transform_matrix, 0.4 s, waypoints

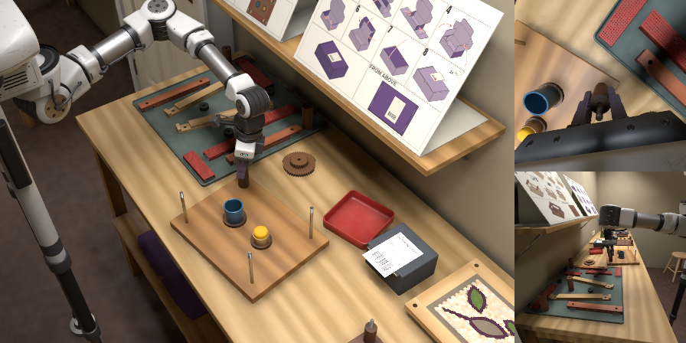R 611 -264 881, -14 11 -98, 62 79 0, 27. Base. Camera 49 -1279 2018, 37 61 -70, 83 -55 -4
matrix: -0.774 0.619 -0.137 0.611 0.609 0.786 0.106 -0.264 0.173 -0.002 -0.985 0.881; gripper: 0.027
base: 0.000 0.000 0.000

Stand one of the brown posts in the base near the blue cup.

matrix: -0.774 0.618 -0.138 0.610 0.609 0.786 0.105 -0.263 0.173 -0.003 -0.985 0.880; gripper: 0.046
